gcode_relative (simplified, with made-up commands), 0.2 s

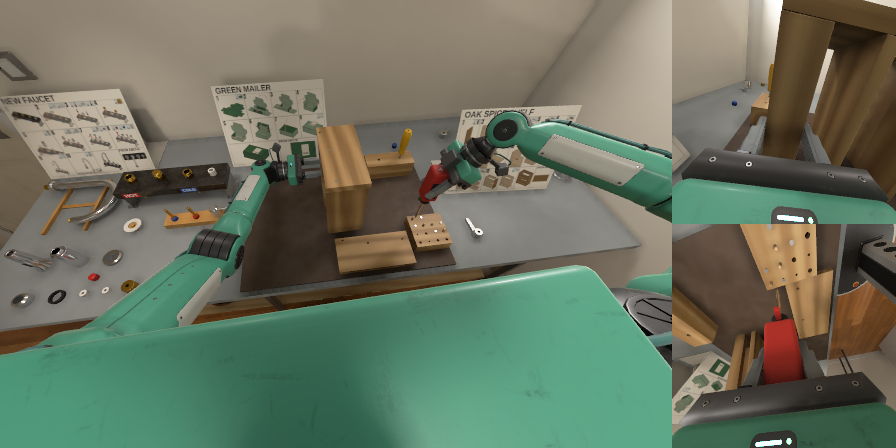R 492 -327 231, 6 50 -87, -99 12 0, 42. L 725 -51 125, -1 -100 0, -100 1 0, 50. Base. Head -9 58. Camera 124 -12 706, 52 -8 -85, -15 -99 0

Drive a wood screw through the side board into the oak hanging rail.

T1 G91 G1 X-19.9 Y-24.9 Z-2.5 A0.5 B0.0 C0.1 S32.1
T2 G91 G1 X0.0 Y-0.6 Z0.0 A0.0 B0.0 C0.0 S39.3
